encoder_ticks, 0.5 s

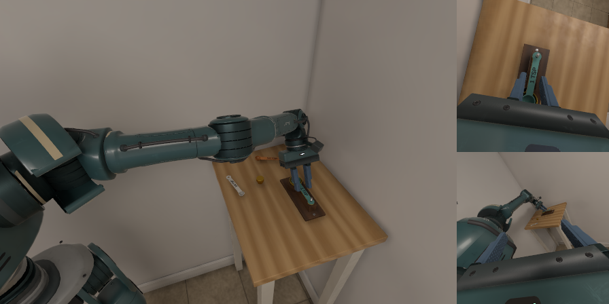R joints 22 28 8 139 -68 81 -1, 288 -95 365, -1 99 -12, 94 -3 -33, 110. L joints 86 48 121 49 95 88 -133, 330 689 55, 40 -29 -87, -57 -82 1, 28. Torso joints 494. Base. Camera 505 186 631, -53 55 -64, 77 64 -8
2299,2363,2136,3629,1277,2967,2042,110,3027,2592,3427,2602,3130,3045,531,28,494,0,0,2048

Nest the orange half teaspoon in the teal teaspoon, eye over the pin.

2300,2363,2135,3629,1276,2966,2043,110,3109,2553,3305,2737,3123,2996,653,32,494,0,0,2048
